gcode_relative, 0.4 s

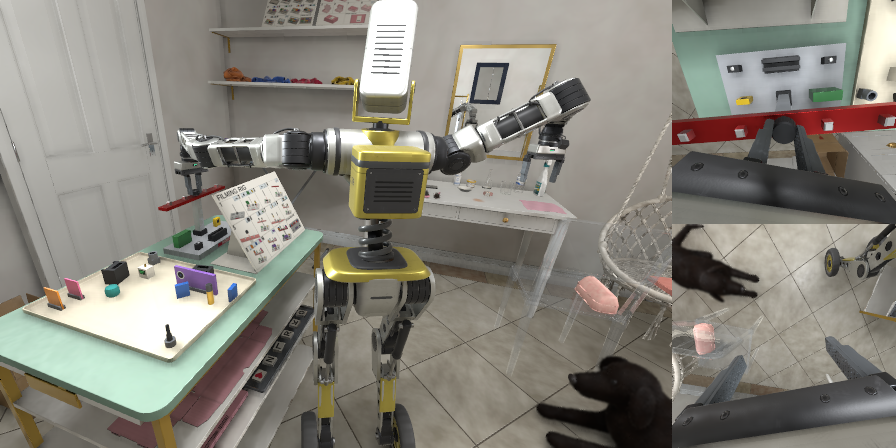R 192 -649 339, 0 0 -100, 0 100 0, 110. L 441 626 212, 0 0 -100, -75 66 0, 29. Base. Camera -782 228 560, 92 -13 -37, -13 -99 4

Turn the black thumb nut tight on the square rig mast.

T2 G91 G1 X-0.4 Y0.0 Z0.0 A-0.1 B0.1 C-0.2 S41.0
